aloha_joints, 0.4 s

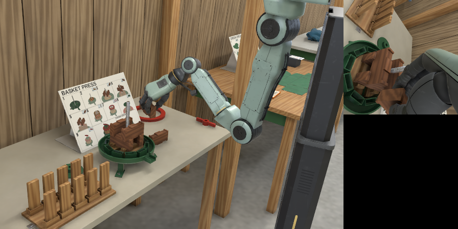R joints 19 2 127 25 -89 -71, 553 -80 248, 37 -32 -87, 64 77 -1, 20, tips 19 34 148, 30 73 150, 8 74 150, -13 52 67. Torso joints 748. Base. Camera -31 1373 930, 29 -86 -41, -93 -35 8
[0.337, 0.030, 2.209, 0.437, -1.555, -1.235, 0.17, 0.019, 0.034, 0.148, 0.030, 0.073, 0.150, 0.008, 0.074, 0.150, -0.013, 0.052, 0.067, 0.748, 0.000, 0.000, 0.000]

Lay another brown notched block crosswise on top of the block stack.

[0.312, 0.131, 2.081, 0.637, -1.666, -1.484, 0.04, 0.022, 0.062, 0.139, 0.029, 0.057, 0.144, 0.007, 0.061, 0.145, -0.013, 0.052, 0.067, 0.749, 0.000, 0.000, -0.001]
